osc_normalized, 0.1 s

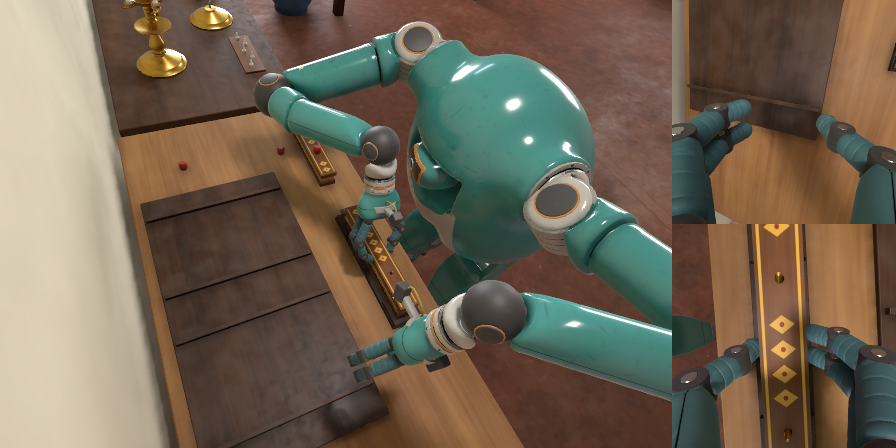R 286 68 55, 3 39 -92, 100 -3 2, 37, tips 0 -28 145, 12 26 146, -12 26 146. L 428 295 149, 35 -22 -91, -94 -8 -34, 58, tips 0 38 145, 12 -37 146, -12 -37 146. Base. Camera 644 445 793, -33 -51 -80, -91 41 11

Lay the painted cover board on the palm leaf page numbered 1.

[0.001, 0.000, -0.003, 0.000, 0.000, 0.000, 0.65, 0.000, 0.000, 0.000, 0.000, 0.000, 0.000, 0.000, 0.000, 0.000, 0.000, 0.000, 0.000, 0.000, 0.000, 0.000, 0.07, 0.000, 0.000, 0.000, 0.000, 0.000, 0.000, 0.000, 0.000, 0.000, 0.000, 0.000, 0.000]
